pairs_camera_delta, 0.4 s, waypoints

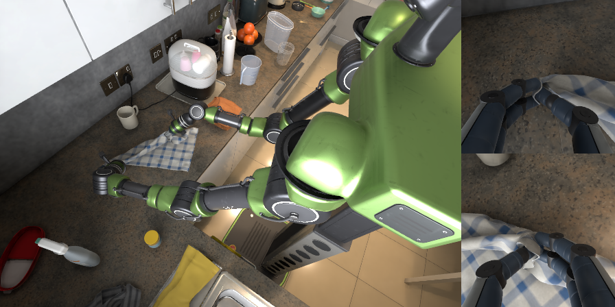R -299 -104 1154, -52 19 83, 65 -55 53, 0, tips 0 -6 144, 12 4 146, -12 1 146. L -548 65 1021, -67 2 74, 63 -52 58, 0, tips 0 4 145, 12 -6 147, -12 -3 146. Base. Camera 1903, 9 -54 -84

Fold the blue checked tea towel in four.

R: position x=+0 y=+1 z=+2 rotation rx=-0.2 ry=+0.2 rz=-0.2 grip=+1 thumb thumb_x=+0 thumb_y=+27 thumb_z=-17 index index_x=+0 index_y=-22 index_z=-13 middle middle_x=+0 middle_y=-23 middle_z=-14 | L: position x=+1 y=+2 z=+2 rotation rx=-0.2 ry=+0.2 rz=-0.1 thumb thumb_x=+0 thumb_y=-28 thumb_z=-18 index index_x=+0 index_y=+24 index_z=-13 middle middle_x=+0 middle_y=+20 middle_z=-12
